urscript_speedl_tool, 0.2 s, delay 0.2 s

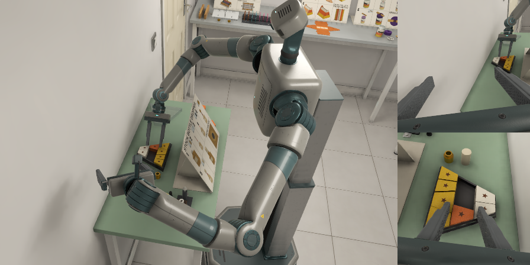R -170 1304 1328, -10 77 -63, -99 0 16, 58. L -217 891 783, -41 48 78, 91 12 40, 128. Base. Camera 1350, 3 67 74, 100 -5 0

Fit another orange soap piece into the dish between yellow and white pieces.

speedl(in_tool([0.042, -0.029, -0.154, -0.06, 0.04, 0.07]), a=5) # right
rq_move(123) # right
speedl(in_tool([0.000, 0.000, 0.000, 0.00, 0.00, 0.00]), a=5) # left
rq_move(0) # left
set_base([0.000, 0.000, 0.00])
